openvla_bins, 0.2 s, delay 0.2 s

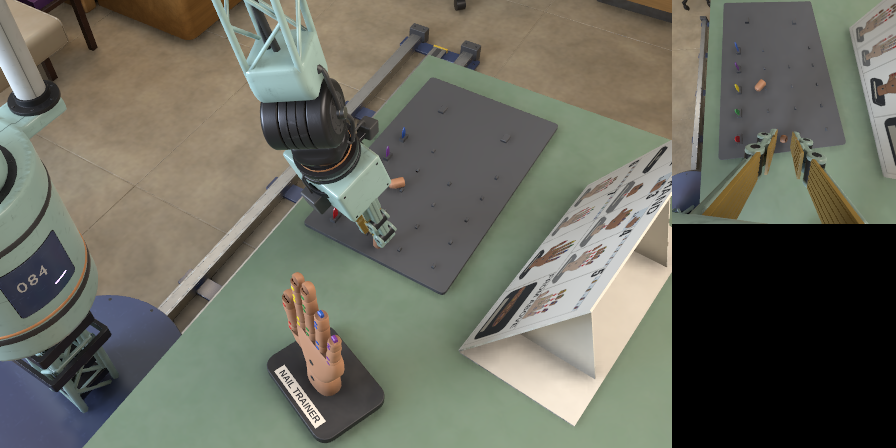R 63 5 1156, 30 41 86, 67 56 -50, 28. Base. Camera 968, -5 -63 -78

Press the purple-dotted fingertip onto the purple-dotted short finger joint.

129 129 130 128 128 128 41 128 128 128
